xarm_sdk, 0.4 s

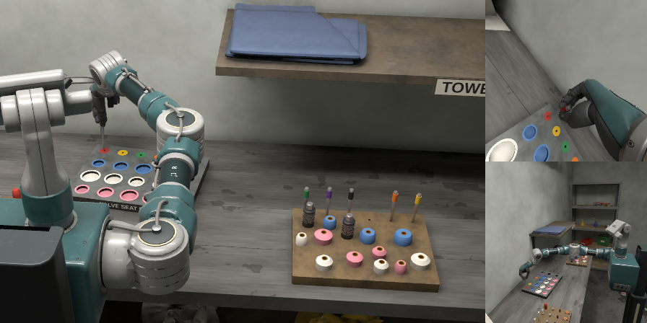R 750 95 122, 1 2 -100, 93 38 2, 3, tips 15 38 124, 24 55 125, 6 56 125, -10 42 58, -22 40 53. Base. Camera -797 -336 1058, 83 3 -56, 5 -100 2
arm.set_servo_cartesian([749.6, 95.4, 122.2, 179.0, -0.5, 112.1])
arm.set_gripper_position(25)
arm.move_thumb(14.6, 37.6, 124.3)
arm.move_index(23.8, 54.9, 125.1)
arm.move_middle(5.8, 56.1, 125.2)
arm.move_ring(-10.2, 41.9, 58.3)
arm.move_little(-21.7, 40.4, 53.2)
base.move(0.0, 0.0, 0.0)

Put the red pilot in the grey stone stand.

arm.set_servo_cartesian([749.2, 95.3, 115.3, 179.0, -0.5, 112.1])
arm.set_gripper_position(0)
arm.move_thumb(15.3, 44.6, 122.3)
arm.move_index(23.5, 52.9, 124.3)
arm.move_middle(5.8, 52.2, 123.6)
arm.move_ring(-10.2, 42.0, 58.0)
arm.move_little(-21.3, 40.4, 53.2)
